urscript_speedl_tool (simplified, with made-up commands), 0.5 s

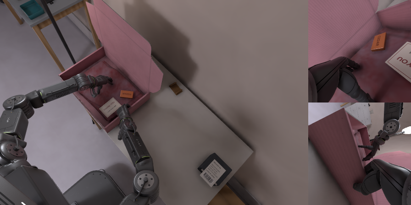R -88 1076 406, 31 83 46, -69 -14 71, 6, tips 13 29 104, 17 47 105, 3 48 105, -11 51 102, -24 49 92. L -225 1102 566, 1 100 2, -73 2 -69, 81, tips 13 11 103, 18 -87 105, 4 -90 105, -11 -90 102, -23 -88 86. Base. Camera 1140, 5 92 40, 100 -6 0

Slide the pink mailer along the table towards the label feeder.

right: speedl(in_tool([-0.010, -0.065, -0.003, 0.00, 0.00, 0.00]), a=5)
right: rq_move(255)
right: set_thumb([0.000, 0.000, 0.000])
right: set_index([0.000, 0.000, 0.000])
right: set_middle([0.000, 0.000, 0.000])
right: set_ring([0.000, 0.000, 0.000])
right: set_little([0.000, 0.000, 0.000])
left: speedl(in_tool([0.068, -0.007, 0.000, 0.00, 0.00, 0.00]), a=5)
left: rq_move(0)
left: set_thumb([0.000, 0.000, 0.000])
left: set_index([0.000, 0.000, 0.000])
left: set_middle([-0.002, 0.004, 0.001])
left: set_ring([0.000, 0.000, 0.000])
left: set_little([0.000, 0.000, 0.000])
set_base([0.000, 0.000, 0.002])
